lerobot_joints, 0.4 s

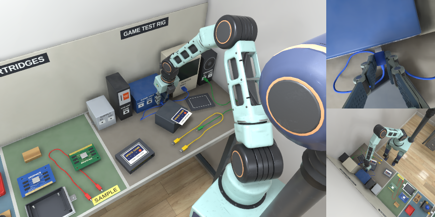R joints 36 45 21 100 -30 24 16, 580 -192 70, 26 -5 -96, -22 -98 0, 20. Torso joints 437. Base. Camera -37 451 965, 46 -50 -73, -71 -70 3
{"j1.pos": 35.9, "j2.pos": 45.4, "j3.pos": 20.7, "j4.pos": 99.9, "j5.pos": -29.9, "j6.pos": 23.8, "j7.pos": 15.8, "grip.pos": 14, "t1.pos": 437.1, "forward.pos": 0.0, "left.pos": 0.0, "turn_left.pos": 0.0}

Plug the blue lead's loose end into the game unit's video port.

{"j1.pos": 36.7, "j2.pos": 47.6, "j3.pos": 22.5, "j4.pos": 96.3, "j5.pos": -31.8, "j6.pos": 25.8, "j7.pos": 16.6, "grip.pos": 0, "t1.pos": 437.4, "forward.pos": 0.0, "left.pos": 0.0, "turn_left.pos": 0.0}
